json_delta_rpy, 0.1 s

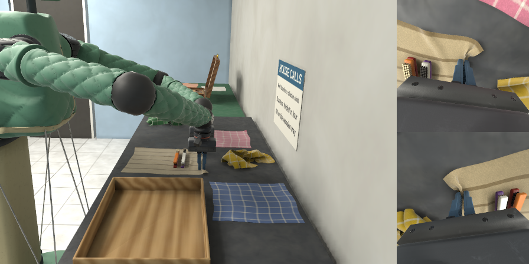R 738 -90 863, 0 0 -100, -100 -1 0, 7. L 739 96 863, 0 0 -100, 100 0 0, 3. Base. Camera 720 -1458 1431, 0 96 -29, 100 0 2

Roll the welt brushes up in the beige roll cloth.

{"right": {"position": {"x": -0.6, "y": 0.3, "z": 2.0}, "grip": 0.05}, "left": {"position": {"x": -0.4, "y": 0.0, "z": 2.0}, "grip": 0.05}}
